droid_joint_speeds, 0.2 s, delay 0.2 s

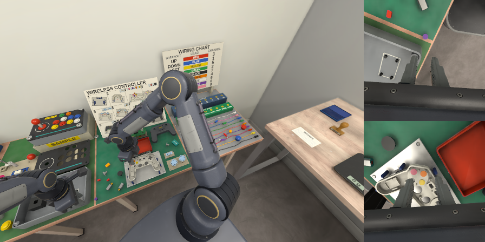R joints -10 48 17 101 -43 49 9, 445 -41 867, 0 1 -100, 73 -69 0, 38. L joints 2 26 3 118 -34 41 -59, 392 213 891, 0 0 -100, -100 -6 0, 23. Torso joints 516. Base. Camera 36 -46 1528, 53 -40 -75, -60 -80 0

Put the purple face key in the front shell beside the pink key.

[0.46, -0.53, 0.07, 0.59, -0.06, -0.17, -0.64, 0.53, -0.11, 0.30, -0.12, 0.01, -0.18, -0.28, 0.26, 0.79, 0.001, 0.000, 0.000, 0.00]
